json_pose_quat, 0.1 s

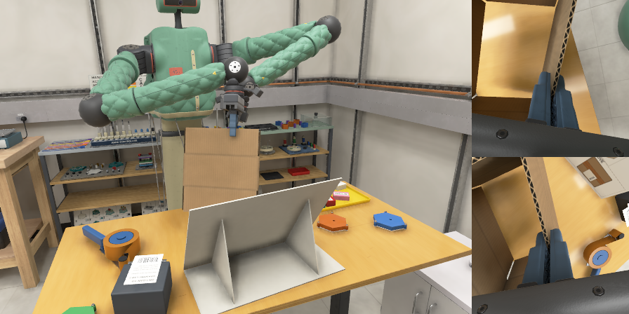R 791 51 346, 23 -14 -96, 83 -49 27, 3. L 614 88 286, 9 -37 -93, -83 49 -28, 3. Base. Camera 1733 -239 570, -91 29 -30, 31 95 -3
{"right": {"position": [0.791, 0.051, 0.346], "rotation": [0.121, 0.860, 0.491, 0.066], "gripper": 0.003}, "left": {"position": [0.614, 0.088, 0.286], "rotation": [0.048, 0.470, -0.862, 0.186], "gripper": 0.003}, "base": [0.000, 0.000, 0.000]}

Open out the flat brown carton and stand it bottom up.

{"right": {"position": [0.808, 0.038, 0.340], "rotation": [0.080, 0.899, 0.431, 0.028], "gripper": 0.000}, "left": {"position": [0.628, 0.088, 0.299], "rotation": [0.079, 0.419, -0.895, 0.130], "gripper": 0.000}}
